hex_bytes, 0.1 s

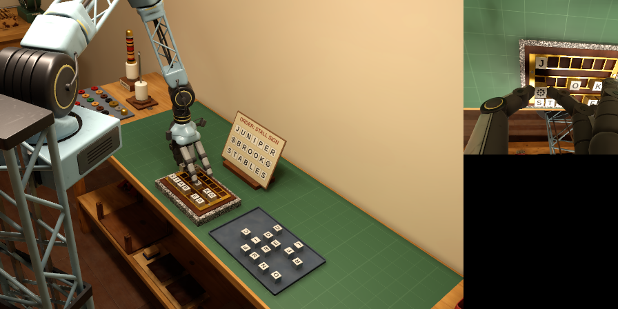R -121 997 1411, 2 100 -4, 63 -5 -77, 20, tips 0 -23 176, 30 117 164, 0 21 178, -30 111 168. Camera 1094, 3 56 83, 100 -5 0

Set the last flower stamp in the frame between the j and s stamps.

8037FF84D7F881A820F6F800800800800800800800800800800800800
